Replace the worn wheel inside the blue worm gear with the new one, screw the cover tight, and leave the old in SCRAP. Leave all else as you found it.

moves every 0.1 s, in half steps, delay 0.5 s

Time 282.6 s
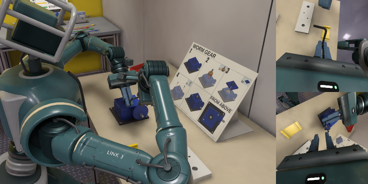C528 R499615458481577560498438579022e515603357 L487629474529571436408502461005e425595569

R593514404485582508500e465498461 L505540416549498521500
R591512404491584504500 L503538417549498522500
R591508404496584501500 L501536417549498522500
R591510404500584498500 L502536421549498521500
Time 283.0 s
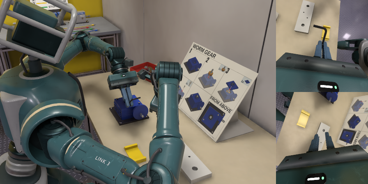C528 R518617437500588548551459576022e507599345 L487629473528572437408501461005e426595568

R592510406503584495500 L500542442549498521500
R585506412506578492500 L497548466544498520500
R552502445505548495500 L498556486526498512500
R520502480501518498500 L499558494509500504500
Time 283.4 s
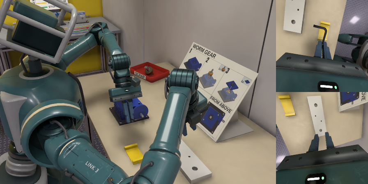C528 R537619417520592534588468535022e500599336 L487637456515593466408500460005e451580549

R502500501500502498500 L500536500
hold
hold
R500500502 L500500500
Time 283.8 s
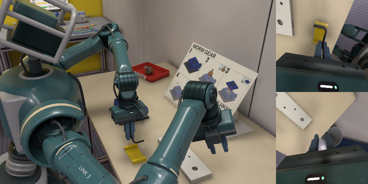C528 R553621399537591521593466485022e494601331 L487645445502600496409500459005e467574518

hold
hold
hold
L500516500e502500493
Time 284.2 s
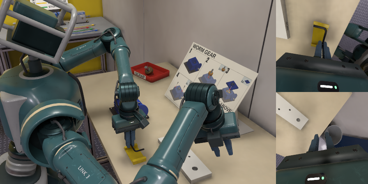C528 R556621396539590518591465477022e493601331 L487653445500600500409500459005e469577514

L500532498
L500536498
L500530498
L500522500
L500516500
L500510500
